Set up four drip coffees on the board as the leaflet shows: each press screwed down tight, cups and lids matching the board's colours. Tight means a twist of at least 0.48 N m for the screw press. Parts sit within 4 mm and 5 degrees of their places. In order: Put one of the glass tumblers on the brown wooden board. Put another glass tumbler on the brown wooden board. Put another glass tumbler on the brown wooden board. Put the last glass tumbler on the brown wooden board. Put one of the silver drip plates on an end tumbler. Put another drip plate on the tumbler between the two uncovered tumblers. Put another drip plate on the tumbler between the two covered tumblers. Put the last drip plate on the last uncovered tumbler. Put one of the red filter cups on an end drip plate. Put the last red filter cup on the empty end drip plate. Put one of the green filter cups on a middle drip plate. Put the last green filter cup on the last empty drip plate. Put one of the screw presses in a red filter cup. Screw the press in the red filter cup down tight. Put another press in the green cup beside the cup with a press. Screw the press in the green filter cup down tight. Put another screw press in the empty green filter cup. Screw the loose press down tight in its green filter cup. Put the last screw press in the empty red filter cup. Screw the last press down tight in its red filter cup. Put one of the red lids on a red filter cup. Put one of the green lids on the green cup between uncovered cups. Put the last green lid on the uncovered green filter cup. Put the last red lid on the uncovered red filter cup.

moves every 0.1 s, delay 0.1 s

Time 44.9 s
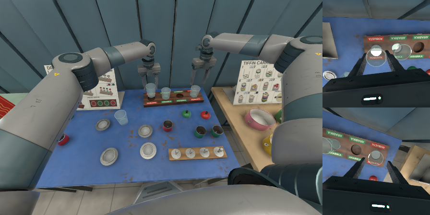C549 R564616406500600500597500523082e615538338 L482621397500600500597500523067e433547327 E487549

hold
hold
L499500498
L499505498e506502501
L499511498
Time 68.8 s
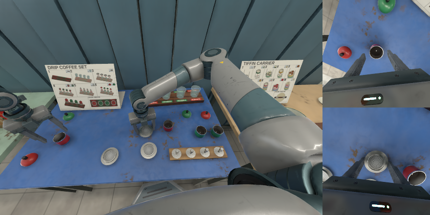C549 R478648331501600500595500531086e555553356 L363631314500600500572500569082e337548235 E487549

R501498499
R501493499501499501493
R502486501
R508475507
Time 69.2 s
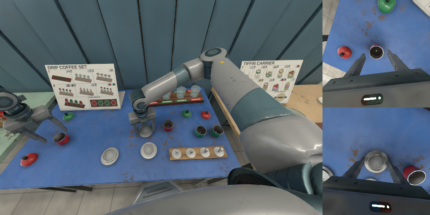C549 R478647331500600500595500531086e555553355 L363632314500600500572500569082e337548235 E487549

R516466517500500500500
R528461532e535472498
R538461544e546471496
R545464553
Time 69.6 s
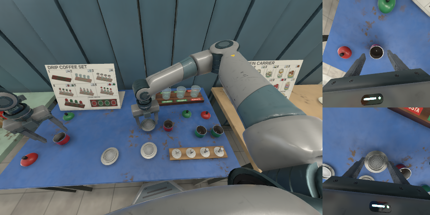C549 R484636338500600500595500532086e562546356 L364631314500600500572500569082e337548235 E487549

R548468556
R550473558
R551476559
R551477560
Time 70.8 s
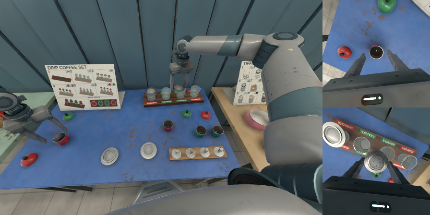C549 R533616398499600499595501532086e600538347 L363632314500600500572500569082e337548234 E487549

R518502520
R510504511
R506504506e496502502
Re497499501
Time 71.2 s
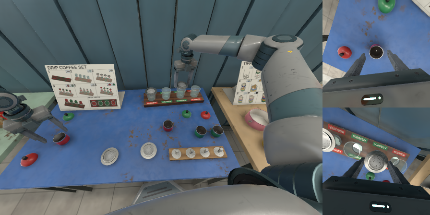C549 R537617403500600500595500532086e601540347 L363632314500600500572500569082e337548234 E487549

hold
hold
hold
hold
R501506499
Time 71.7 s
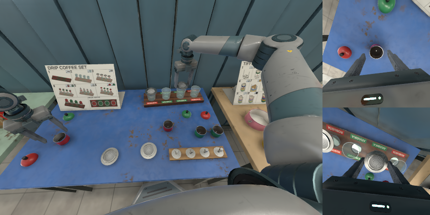C549 R538618404500600500595500532086e600539347 L363632314500600500572500569082e337548235 E487549

R501513498
R501520498
R501520499
R501516499
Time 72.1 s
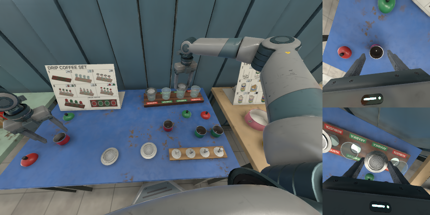C549 R538623404500600500595500532086e600542347 L363632314500600500572500569082e337548235 E487549

R501512499
hold
hold
hold
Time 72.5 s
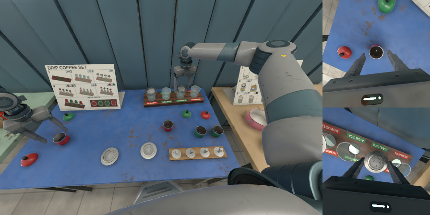C549 R538627404500600500595500531086e600544347 L363632314500600500572500569082e337548234 E487549

R501499499500500500511
hold
hold
hold
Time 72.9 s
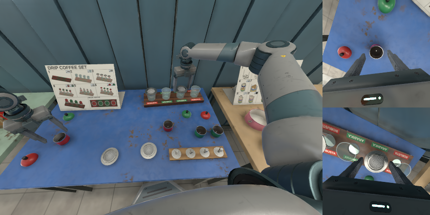C549 R538627404500600500595500531097e600544347 L363632314500600500572500569082e337548235 E487549

hold
R501494499
R499487498
R492478491
R482472480
R467474463e492482501
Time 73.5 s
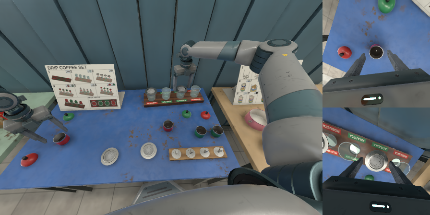C549 R537624403500600500595500531097e600542347 L363632314500600500572500569082e337548234 E487549

R454479450500499500510e487484503
R445488440e479486506
R442494437499498500500e474490508
R441499435499498500500e468493510
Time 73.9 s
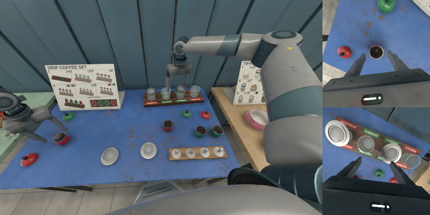C549 R524616389500600501595499532107e597536348 L363632314500600500572500569082e337548235 E487549

R440502435e462494511
R440504434
R440506435499498500500
R440507435
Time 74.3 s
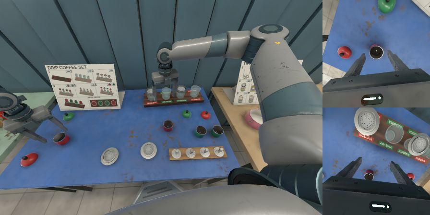C549 R501617365501600501594499534107e581533352 L363632314500600500572500569082e337548235 E487549

R440509435499498501500e439502509
R441510435e435502506
R441512435500498501500e430504503
R441513435e428508500
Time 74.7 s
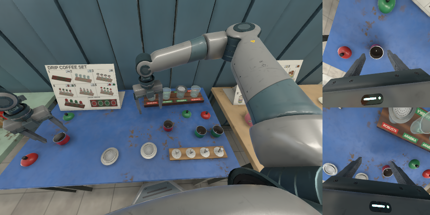C549 R484619346501600500594499535107e566533354 L363632314500600500572500569082e337548235 E487549

R441514436e426509496
R442516436499499501500e424512491
R442517437499498501500e423514486
R442520437e422518481
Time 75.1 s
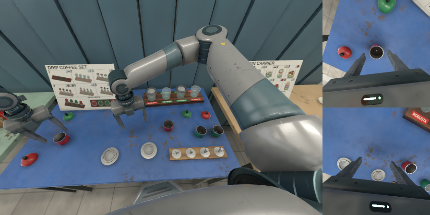C549 R464624325501600501593499537107e541535353 L363632314500600500572500569082e337548235 E487549

R443522438e423521476
R447525441500499501500e430522474
R454527448500499501500e437523472
R466525462
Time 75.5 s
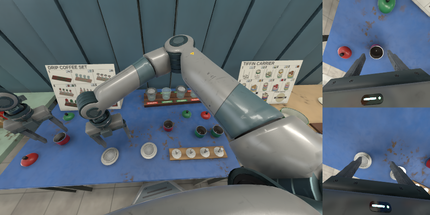C549 R445632305501600500592499538107e515541345 L364632315500600500572500569082e337548235 E487549

R479521476500499501500
R491513489
hold
R500501498
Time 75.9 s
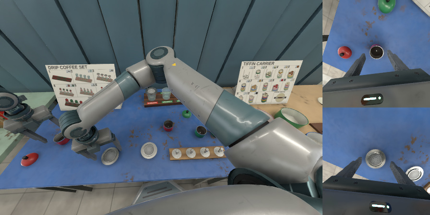C549 R436640294501600500592499539107e503547339 L364632315500600500572500569082e338548235 E487549

hold
hold
R501504499
R502510499
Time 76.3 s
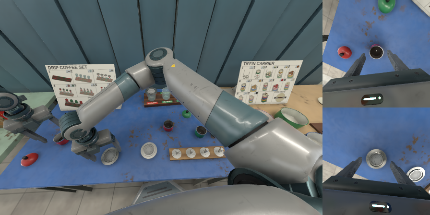C549 R435640294500600500592500539107e503548339 L364632315500600500572500569082e338548235 E487549

R502516499
R501519500
R501517500
R501514499
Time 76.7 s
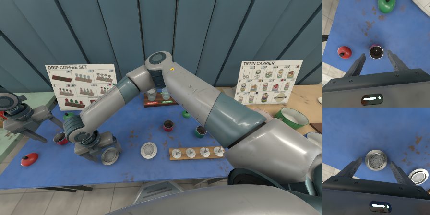C549 R435645294500600500592500539107e503551339 L364632315500600500572500569082e338548235 E487549

R501508499
R501504499500500500473
hold
hold
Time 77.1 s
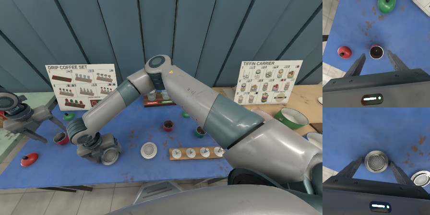C549 R435649294500600500592500539092e502553339 L364632315500600500572500569082e338548235 E487549

hold
R501498499
R501493499500500500493
R502486501500500500504
R508474509500499501500
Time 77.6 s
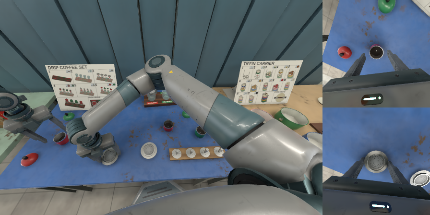C549 R435648294501600500592500539086e502553339 L364632315500600500572500569082e338548235 E487549

R515464520
R527460536500497500500
R538462549500497499500e552470524
R545467560500496499500
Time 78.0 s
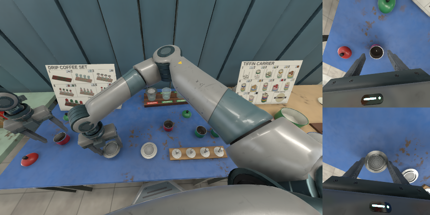C549 R441637302500600500591500541086e509547343 L364632315500600500572500569082e338548235 E487549

R548471564500496500500
R549475566500495500500
R549478567500495500500
R550481567500495499500
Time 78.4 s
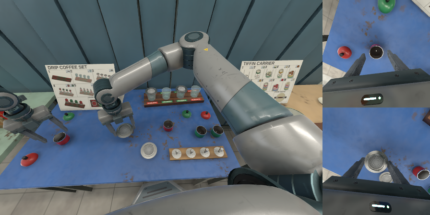C549 R456627323499600499589501546086e531539351 L364632315500600500572500569082e337548235 E487549

R550483568501495499500e562492508
R551484568501495499500e557492504
R551485568501495500500e556495502
R551487568500496500500e551498500
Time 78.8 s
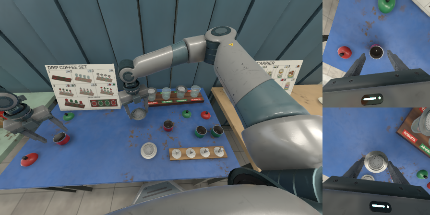C549 R472622346500600500586500551086e552536354 L363632314500600500572500569082e337548235 E487549

R551488568500496500500
R551490568501496500500
R551490568501495500500
R551492568501495500500
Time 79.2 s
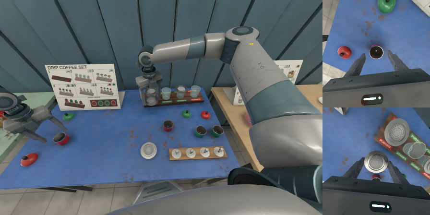C549 R488618369500600499583501555086e569536354 L363632314500600500572500569082e337548235 E487549

R550494567501495499500e522504497
R545497560501496499500
R538499551501496499500
R528501537
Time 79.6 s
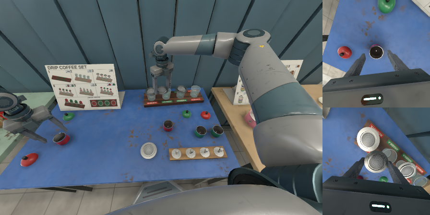C549 R504616391500600499580501560086e579537353 L363632314500600500572500569082e337548234 E487549

R520502525501498500500
R512503514
R507503508
hold
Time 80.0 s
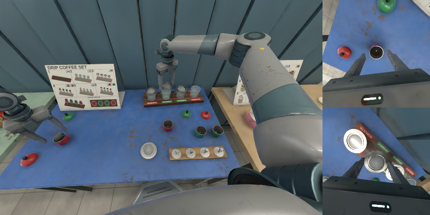C549 R510618400500600499579500562086e581540353 L363632314500600500572500569082e337548234 E487549

hold
hold
hold
R501507498
R501514498
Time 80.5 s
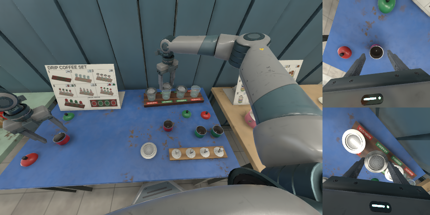C549 R510618401500600500579500562086e581540353 L363632314500600500572500569082e337548234 E487549

R501520498
R501520499
R501516500
R501511500
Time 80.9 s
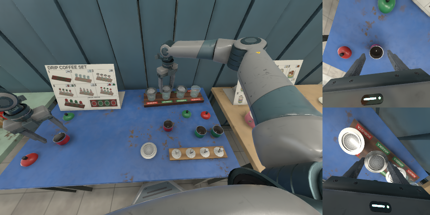C549 R510625400500600500579500562086e580544353 L363632314500600500572500569082e337548234 E487549

R501506499e496502501
hold
hold
hold
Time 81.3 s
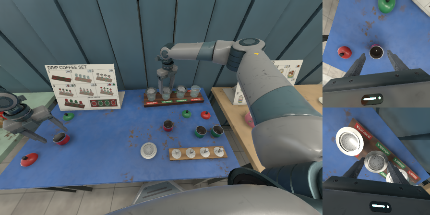C549 R510627400500600500579500562086e580544353 L363632314500600500572500569082e337548234 E487549

hold
R501500499500500500511
hold
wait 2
R501495499500500500511
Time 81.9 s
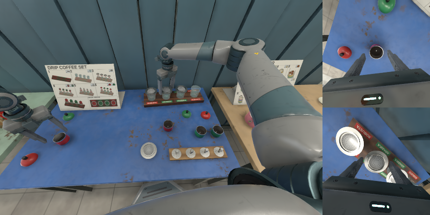C549 R510627400500600500579500562097e580544353 L363632314500600500572500569082e337548234 E487549

R501488497
R499479490
R496470477
R491469459
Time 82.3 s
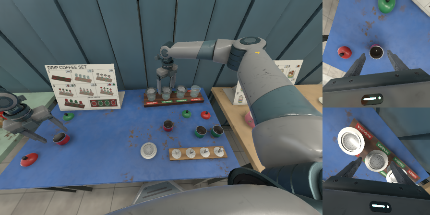C549 R510624399500600500579500562108e580543353 L363632314500600500572500569082e337548234 E487549

R485476441e511481495
R482487428e508485496
R481498421e502490498
R480506419e497495500
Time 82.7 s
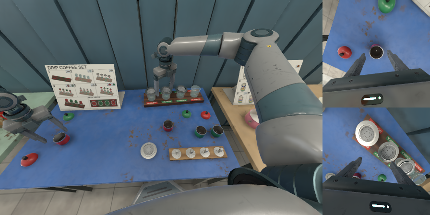C549 R506616383500600500579499562108e584536352 L363632314500600500572500569082e337548234 E487549

R480512418
R480516418
R480519419
R480521420e469508507
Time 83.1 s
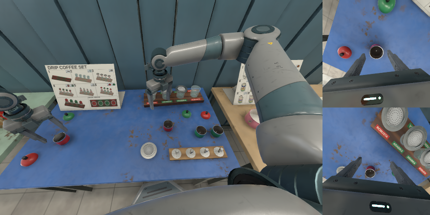C549 R498620354501600501579499562108e580535352 L363632314500600500572500569082e337548235 E487549

R480523420
R480525421
R481528421
R482529426
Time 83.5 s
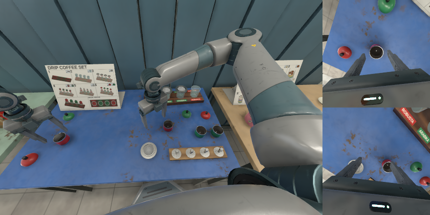C549 R492626331501600501579499562108e571538354 L363632314500600500572500569082e337548235 E487549

R484528431
R487525444
R491521460e465520499
R495514476
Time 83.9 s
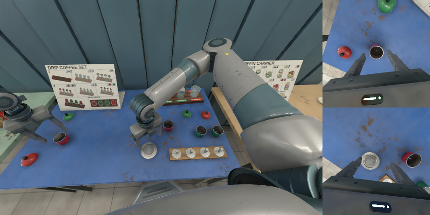C549 R486637306501600500579499562108e549548355 L363632314500600500572500569082e337548235 E487549

hold
hold
R501500499
hold
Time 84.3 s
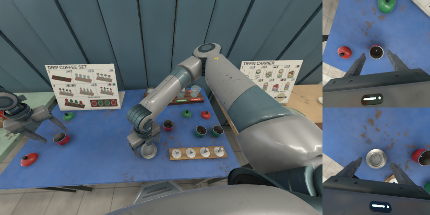C549 R485640302500600500579500562108e547549355 L363632315500600500572500569082e337548235 E487549

hold
R501505500
R501510500
R502517499
R502519499
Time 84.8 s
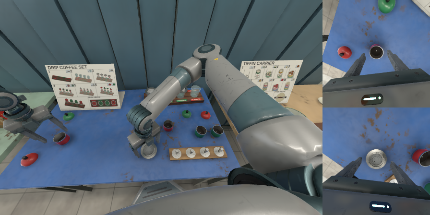C549 R485641302500600500579500562108e547550355 L363632315500600500572500569082e337548235 E487549

R501518499
R501514500
R501509499
R501504499501500500472
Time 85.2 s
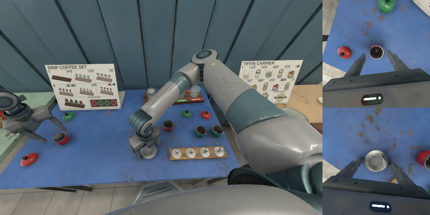C549 R485647302501600499579500562108e547555355 L363632315500600500572500569082e337548235 E487549

hold
hold
hold
R501498500
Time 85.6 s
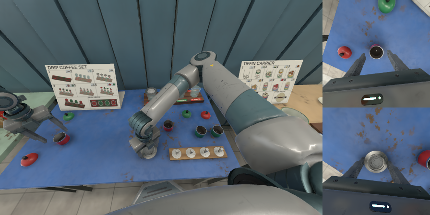C549 R485648302501600500579499562086e546556355 L363632315500600500572500569082e337548235 E487549

R501493500500500501493
R502486501
R507473508500500500504
R515462518
R528457534e553459502
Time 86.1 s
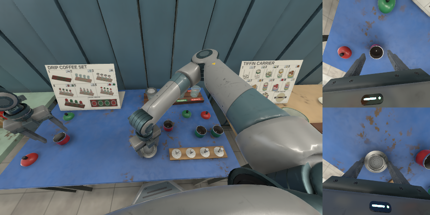C549 R486643303500600500579500562086e550550355 L363632314500600500572500569082e337548235 E487549

R539458548e571459498
R547464558
R550470562
R552475564
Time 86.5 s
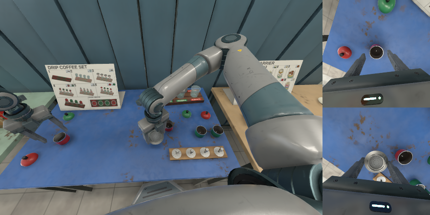C549 R496631317500600500579500562086e568540355 L364632315500600500572500569082e337548235 E487549

R552478566
R553481566
R553483567e559494477
R554485567e552496477
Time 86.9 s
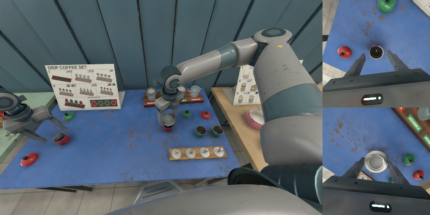C549 R513624339500600499579500562086e595536349 L363632314500600500572500569082e337548235 E487549

R554486568e543498479
R554488567e536500481
R554490568
R554491568
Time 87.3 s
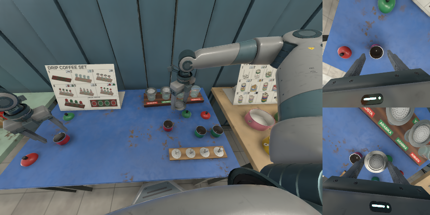C549 R530619361500600499579501562086e611535341 L363632314500600500572500569082e337548235 E487549

R554493568
R554494568
R553496567e501504500
R547498561e496504503
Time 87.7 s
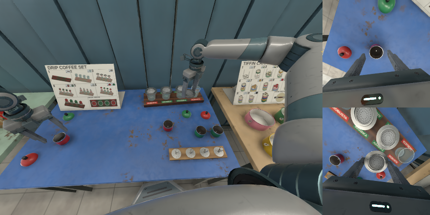C549 R548616384500600499579501562086e618537337 L363631314500600500572500569082e337548235 E487549

R540501551e492505506
R529503537e491504506
R520504526
R512503515
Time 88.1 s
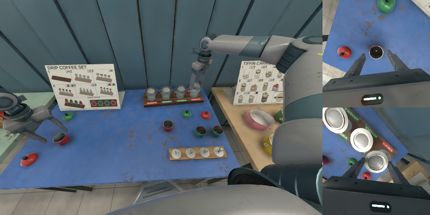C549 R563617404500600499579501562086e616538338 L363632314500600500572500569082e337548234 E487549

R506503508
R503502503
hold
hold
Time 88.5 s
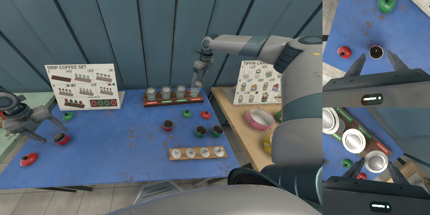C549 R565618407501600500579500562086e615539339 L363631314500600500572500569082e337548234 E487549

hold
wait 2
R500506499
R500513498
R500519498
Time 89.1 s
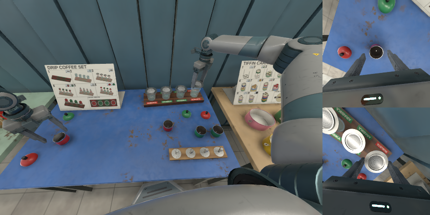C549 R565618407501600500579499562086e615539339 L363631314500600500572500569082e337548235 E487549

R501520499
R501517499
R501512499
hold
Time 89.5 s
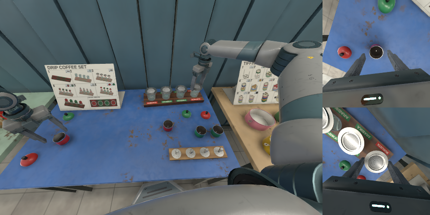C549 R565625407501600500579500562086e615543340 L363631314500600500572500569082e337548234 E487549

R500502499
hold
hold
R501499499500500501511
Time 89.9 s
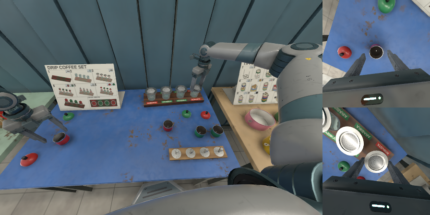C549 R565626407501600500579499562086e615543340 L363631314500600500572500569082e337548234 E487549

hold
R501499499
R501499499500500500500
R500495499 L500503499
R500487499 L501511500
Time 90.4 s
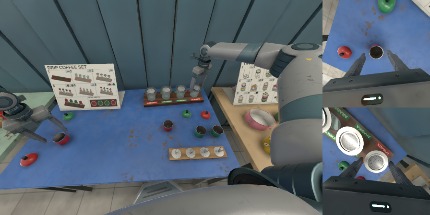C549 R565626407500600500579500562097e615543339 L363631314500600500572500569082e337548235 E487549

R496478494 L501520500
R490472486 L501526500
R479474471e503483496 L500527499
R468480456 L500523499
